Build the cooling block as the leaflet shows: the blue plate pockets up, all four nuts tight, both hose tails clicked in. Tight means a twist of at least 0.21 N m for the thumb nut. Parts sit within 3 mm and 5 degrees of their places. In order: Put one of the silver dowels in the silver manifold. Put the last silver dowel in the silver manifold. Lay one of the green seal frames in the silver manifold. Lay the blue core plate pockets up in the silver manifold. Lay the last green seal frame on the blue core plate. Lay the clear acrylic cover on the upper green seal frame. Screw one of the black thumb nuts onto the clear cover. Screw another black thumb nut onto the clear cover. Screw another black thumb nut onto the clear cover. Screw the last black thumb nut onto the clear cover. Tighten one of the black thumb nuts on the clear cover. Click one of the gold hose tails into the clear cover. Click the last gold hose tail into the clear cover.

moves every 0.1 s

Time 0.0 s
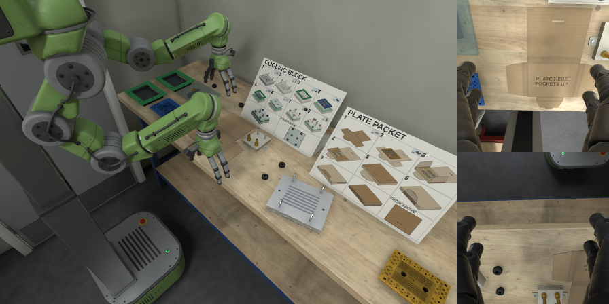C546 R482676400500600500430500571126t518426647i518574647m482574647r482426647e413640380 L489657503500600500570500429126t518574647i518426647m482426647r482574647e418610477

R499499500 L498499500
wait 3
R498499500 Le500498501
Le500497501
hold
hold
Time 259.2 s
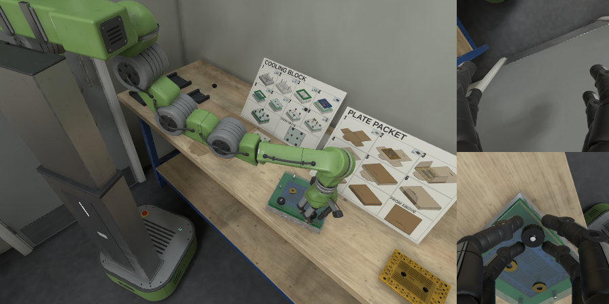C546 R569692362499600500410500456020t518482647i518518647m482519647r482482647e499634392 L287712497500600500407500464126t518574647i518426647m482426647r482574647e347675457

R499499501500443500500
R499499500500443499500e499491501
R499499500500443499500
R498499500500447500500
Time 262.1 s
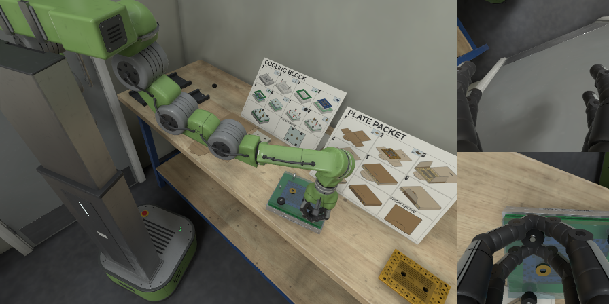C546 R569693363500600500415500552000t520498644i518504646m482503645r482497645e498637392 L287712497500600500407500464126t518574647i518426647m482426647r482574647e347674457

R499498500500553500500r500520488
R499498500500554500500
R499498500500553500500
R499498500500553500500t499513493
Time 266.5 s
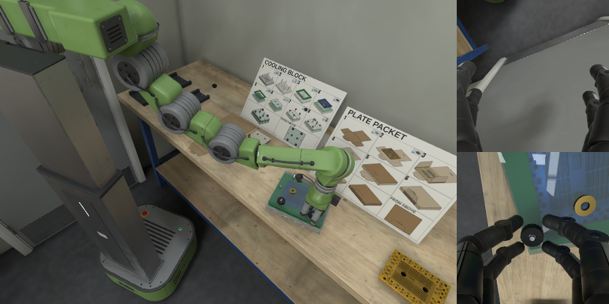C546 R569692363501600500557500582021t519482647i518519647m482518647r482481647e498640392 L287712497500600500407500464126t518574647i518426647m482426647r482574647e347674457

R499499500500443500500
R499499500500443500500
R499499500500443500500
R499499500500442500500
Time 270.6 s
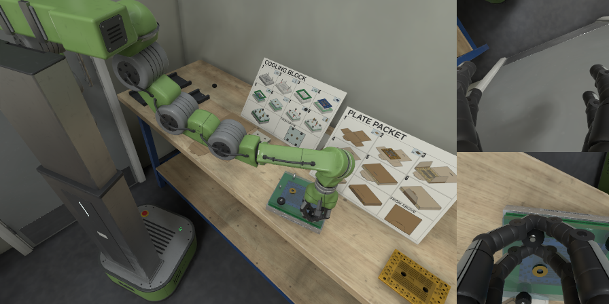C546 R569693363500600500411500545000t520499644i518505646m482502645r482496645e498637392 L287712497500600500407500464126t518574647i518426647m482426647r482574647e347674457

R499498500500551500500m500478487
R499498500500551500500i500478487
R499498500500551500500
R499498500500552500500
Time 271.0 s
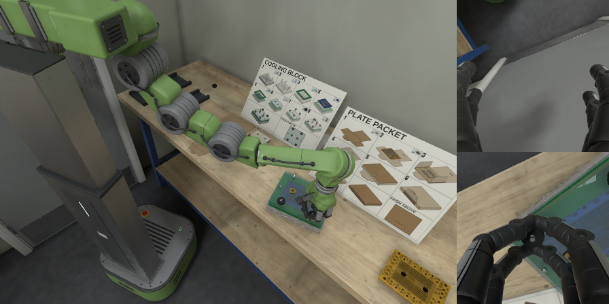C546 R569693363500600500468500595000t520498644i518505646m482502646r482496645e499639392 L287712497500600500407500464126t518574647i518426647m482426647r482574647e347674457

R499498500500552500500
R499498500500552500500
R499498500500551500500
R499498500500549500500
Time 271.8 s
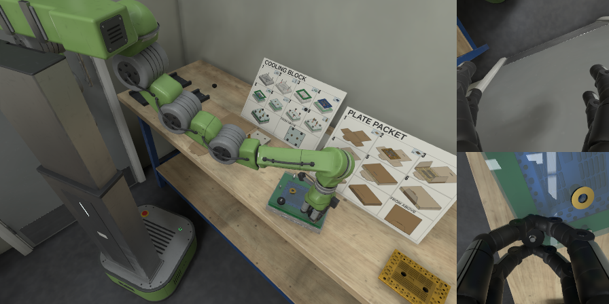C546 R569693362500600500579500561000t520499645i518505646m482502646r482496645e499641392 L287712497500600500407500464126t518574647i518426647m482426647r482574647e347674457

R499498501500517500500t498510495i500482490m500482490r500517491
R498499500500517500500t499509495i500484491m500485491r500515492
R498499500500517500500t499510495i500483491m500484491r500516491
R499498501500517500500t499511494i500481490m500481489r500518490
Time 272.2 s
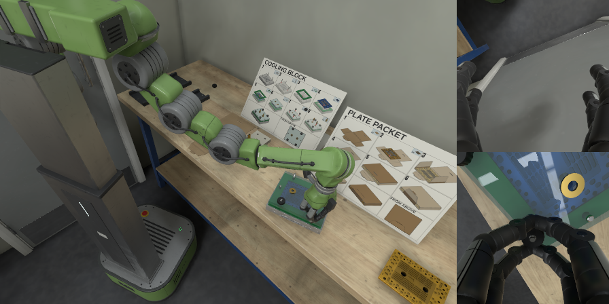C546 R569693362500600500592500539000t520499645i518505646m482502646r482496645e499641392 L287712497500600500407500464126t518574647i518426647m482426647r482574647e347674457

R499498501500517500500t499512493i500479488m500479487r500520488
R498498501500516500500t498513493i500477487m500478487r500522488
R498498501500517500500
R499499501500517500500
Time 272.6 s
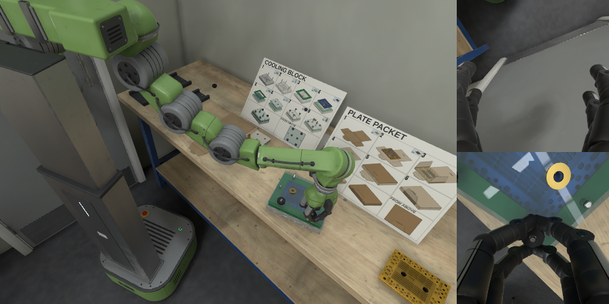C546 R569693362500600500599500514000t520499645i518505646m482502646r482497645e499641392 L287712497500600500407500464126t518574647i518426647m482426647r482574647e347674457

R499499501500517499500t499511494i500480489m500481489r500518490
R499499501500517499500t499510495i500482490m500483490r500516491
R499499501500517500500t499511494i500481489m500482489r500518490
R499499501500517500500t498513493i500478487m500479487r500521488
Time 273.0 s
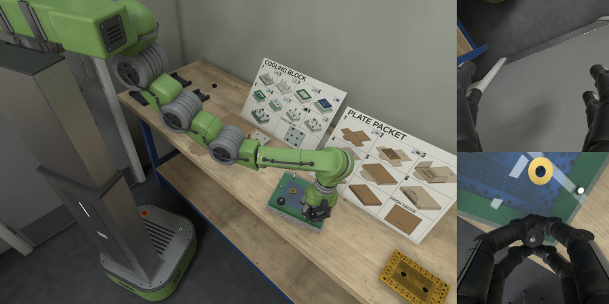C546 R569693362500600500599500487000t520499645i518505646m482502646r482496645e499642392 L287712497500600500407500464126t518574647i518426647m482426647r482574647e347674457

R499498501500517500500i500477487m500478487r500522488
R499498501500519500500t498512494i500479489m500480489r500520489
R499499501500531500500t499510494i500481490m500482490r500517490
R499499501500541500500t499510495i500482491m500483491r500516491
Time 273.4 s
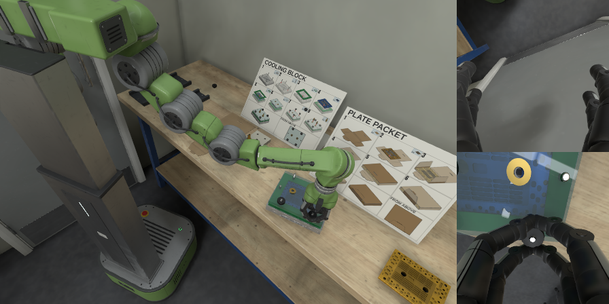C546 R569693362500600500589500454000t520498645i518505646m482502646r482497646e499642392 L287712497500600500407500464126t518574647i518426647m482426647r482574647e347674457

R499499501500528500500t499508496i500485492m500486492r500514493
R499499501500510500500t498512494i500480489m500481489r500519490
hold
hold
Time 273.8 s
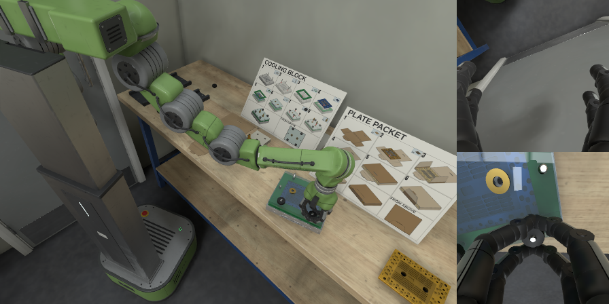C546 R569693362500600500574500433000t520499645i518505646m482502646r482497646e499642392 L287712497500600500407500464126t518574647i518426647m482426647r482574647e347674457

R499498501t499510494i500481489m500482489r500517490
R499497501500496500500t499504497i500488493m500489494r500510494
R500497501500475500500t499492500i500502498m500504498r500496499
R500497501500454499500t499483502i500511500m500514501r500487501
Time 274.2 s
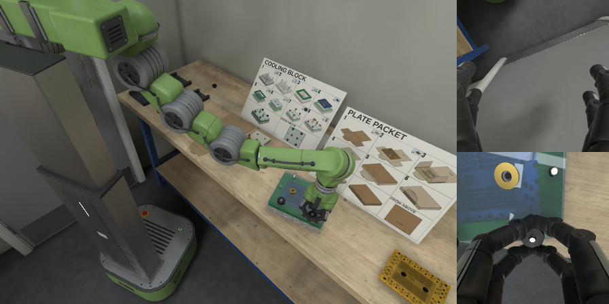C546 R569693362499600500588500453000t520497644i518506645m482502644r482495645e499642392 L287712497500600500407500464126t518574647i518426647m482426647r482574647e347674457

R499496501500444499500t499482502i500514501m500518501r500485501
R499496501500442500500t499484502i500514502m500519503r500485502
R499499501500442500500t499494501r500492501
R499500500500443500500t499500500i500502500m500502500r500498500
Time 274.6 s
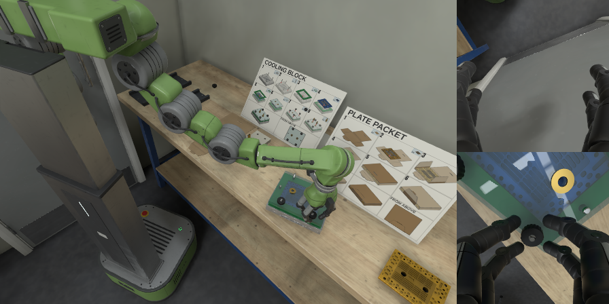C546 R569692363501600500593499538025t518479647i518520647m482521647r482480647e499641392 L287712497500600500407500464126t518574647i518426647m482426647r482574647e347674457

R499501499500443500500i500499500m500498500r500501500
R499500499500443500500t500502500
R499499500500442500500
R499499500500443500500
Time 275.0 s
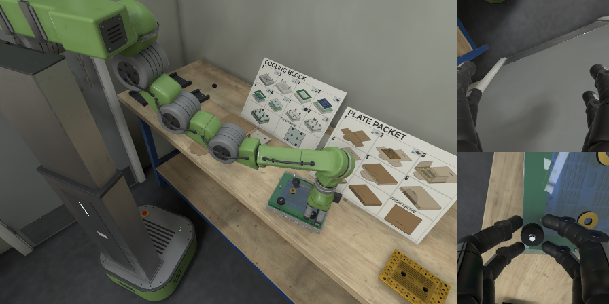C546 R569692363500600501530499595021t518482647i518519647m482519647r482481646e499640392 L287712497500600500407500464126t518574647i518426647m482426647r482574647e347674457

R498499500500443500500
R499499500499443500500
R499499500500443500500
R499499501500443500500
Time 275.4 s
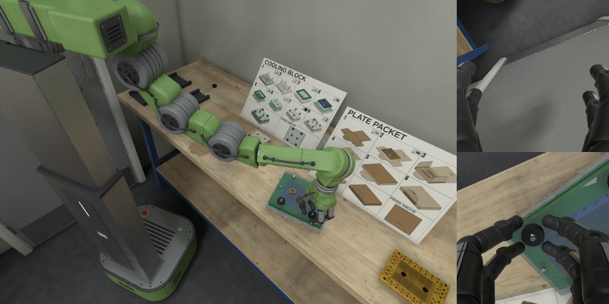C546 R569692362500600501447499585021t518482647i518518647m482518647r482482646e499638392 L287712497500600500407500464126t518574647i518426647m482426647r482574647e347674457

R499499500500443500500
R499499500500447500500
R499499500500467499500
hold
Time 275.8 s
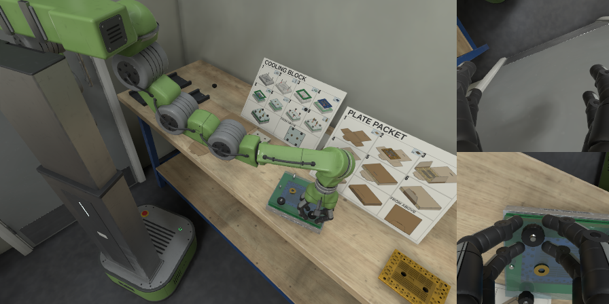C546 R569692362500600500407500538021t518482647i518518647m482518647r482482646e498636392 L287712497500600500407500464126t518574647i518426647m482426647r482574647e347674457

hold
R499499500500500500500
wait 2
Rt500503500i500497500m500497500r500502500
Rt500505500i500495500m500495500r500505500
Rt500505500i500495500
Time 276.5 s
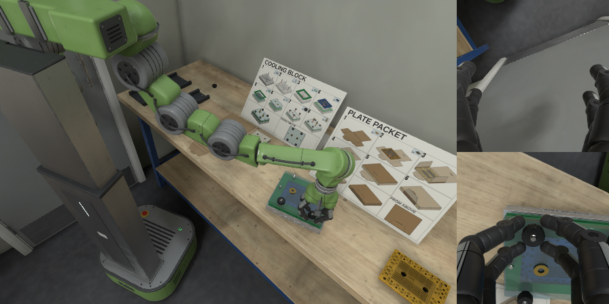C546 R569692362500600500407500538015t518485647i518516647m482516647r482484647e498636392 L287712497500600500407500464126t518574647i518426647m482426647r482574647e347674457

Rt500505500i500495500m500495500r500505500
Rt500505500i500495500m500495500r500505500
Rt500505500i500495500m500495500r500505500
Rt500505500i500495500m500495500r500505500
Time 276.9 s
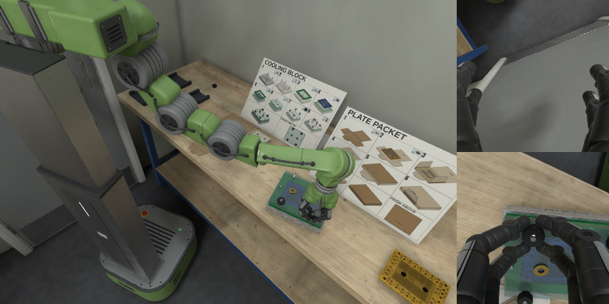C546 R569692362500600500407500538005t518490647i518511647m482511647r482489647e498636392 L287712497500600500407500464126t518574647i518426647m482426647r482574647e347674457

Rt500500499i500494500m500499500r500505500
R499499501500504500500i500494500r500501500
R499499501500523500500t500506498i500493497m500492497r500507497
R499499501500544500500t500513495i500485492m500483492r500515492
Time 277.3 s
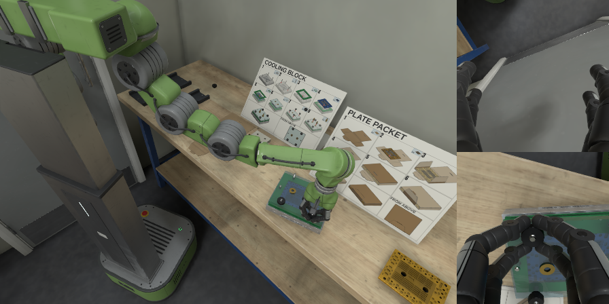C546 R569692362500600500419500559000t518492646i518506647m482508646r482492646e498637392 L287712497500600500407500464126t518574647i518426647m482426647r482574647e347674457

R499499500500553500500t500518492i500479487m500476488r500522488
R499498500500551500500t500517491i500478486m500477487r500523487
R499498500500532500500i500478487
Rm500479488
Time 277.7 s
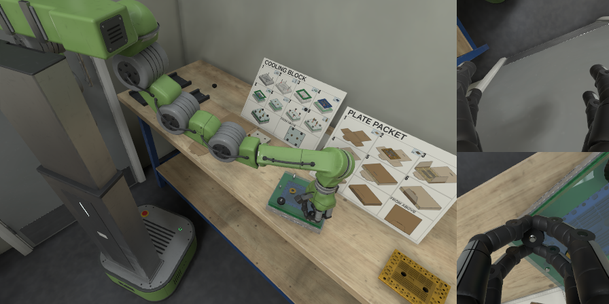C546 R569693363500600500466500594000t519494645i518505646m482505645r482494645e498639392 L287712497500600500407500464126t518574647i518426647m482426647r482574647e347674457

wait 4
R499497500
hold
hold
R499497500500524500500
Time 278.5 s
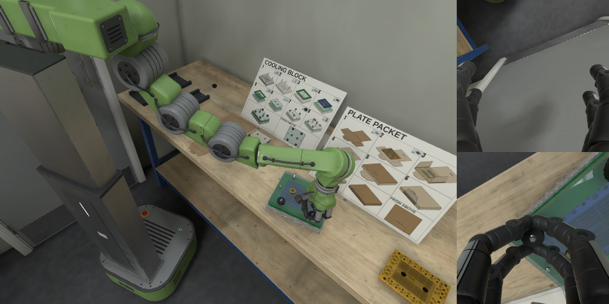C546 R569693363500600501470499595000t519494645i518505646m482505645r482494645e498639392 L287712497500600500407500464126t518574647i518426647m482426647r482574647e347674457

R499497500500543500500
R499497500499531499500
hold
R499497500500502500500
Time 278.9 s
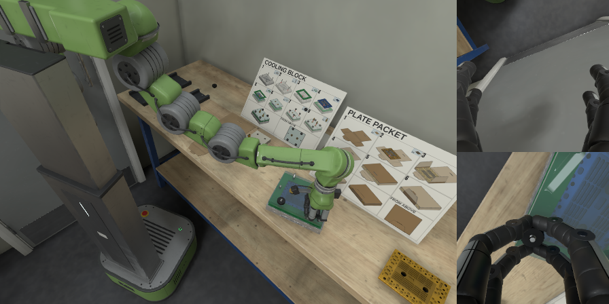C546 R569693363500600500507500600000t519494645i518505646m482505645r482494645e498640392 L287712497500600500407500464126t518574647i518426647m482426647r482574647e347674457

hold
hold
R499497500500521500500
R499497500500542500500
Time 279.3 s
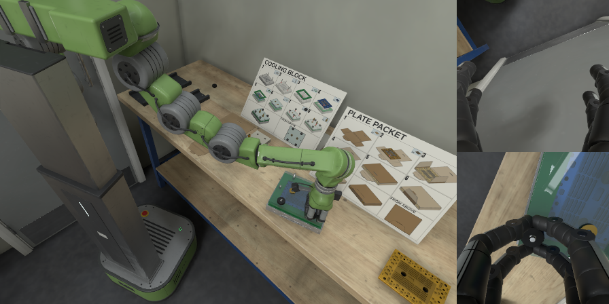C546 R569693363500600500529500596000t519494645i518505646m482505645r482494645e499640392 L287712497500600500407500464126t518574647i518426647m482426647r482574647e347674457

R499497500500550499500
R499497500500547499500
R499497500500529500500
R499497500500510500500
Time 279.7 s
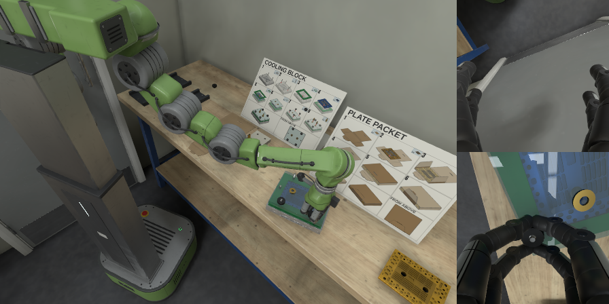C546 R569693362500600500574500567000t519494645i518505646m482505645r482494645e499641392 L287712497500600500407500464126t518574647i518426647m482426647r482574647e347674457

hold
hold
hold
hold
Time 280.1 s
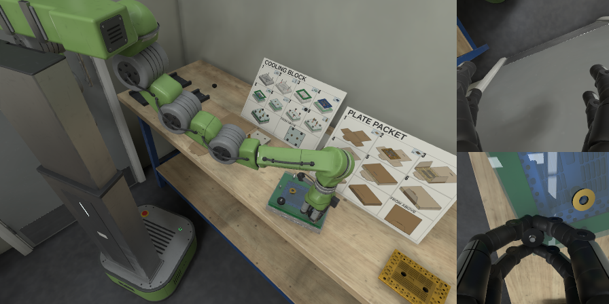C546 R569693362500600500574500567000t519494645i518505646m482505645r482494645e498641392 L287712497500600500407500464126t518574647i518426647m482426647r482574647e347674457

hold
hold
R499496500500521500500
R499496500500543500500
R499497500500550500500
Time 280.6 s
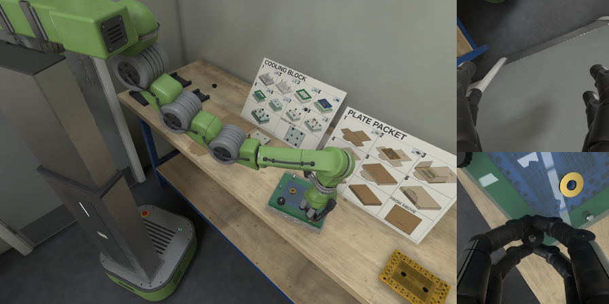C546 R569693362500600500595500531000t519494645i518505646m482505645r482494645e499641392 L287712497500600500407500464126t518574647i518426647m482426647r482574647e347674457

R499497500500547500500
R498497500500529500500
R499497500500510499500
hold
